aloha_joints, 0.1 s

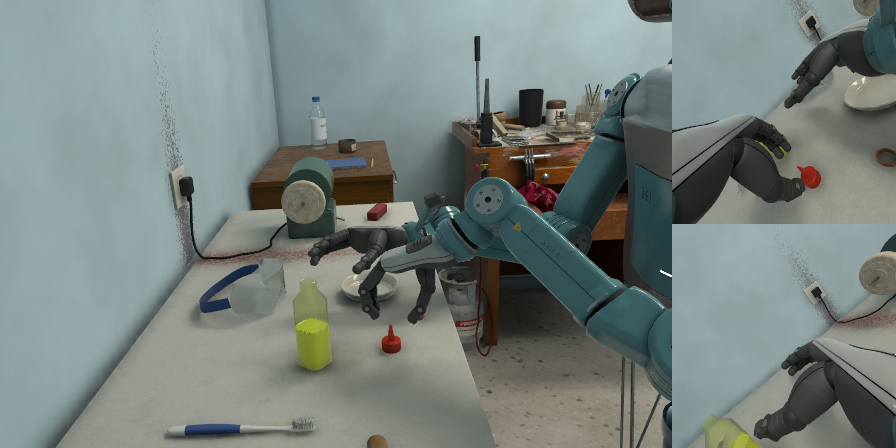R joints 37 -8 -25 84 -22 -30 109, 682 25 114, 61 77 -16, 79 -62 3, 80, tips 15 -1 125, 21 94 126, 4 94 125. L joints 55 27 -45 109 18 -82 46, 592 124 66, 21 -4 -98, -97 8 -22, 42, tips 15 -20 124, 24 -77 125, 6 -76 125. Torso joints 249. Camera 625 863 453, 6 -95 -31, -100 -4 -7
[0.952, 0.468, -0.791, 1.904, 0.316, -1.438, 0.801, 0.44, 0.015, -0.020, 0.124, 0.024, -0.077, 0.125, 0.006, -0.076, 0.125, 0.643, -0.136, -0.443, 1.464, -0.389, -0.526, 1.894, 0.83, 0.015, -0.001, 0.125, 0.021, 0.094, 0.126, 0.004, 0.094, 0.125, 0.249]

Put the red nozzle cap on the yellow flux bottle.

[1.003, 0.413, -0.797, 1.765, 0.401, -1.487, 0.752, 0.40, 0.015, -0.021, 0.124, 0.024, -0.076, 0.125, 0.006, -0.076, 0.125, 0.646, -0.138, -0.442, 1.459, -0.391, -0.524, 1.894, 0.84, 0.015, -0.001, 0.125, 0.021, 0.094, 0.126, 0.004, 0.094, 0.125, 0.249]
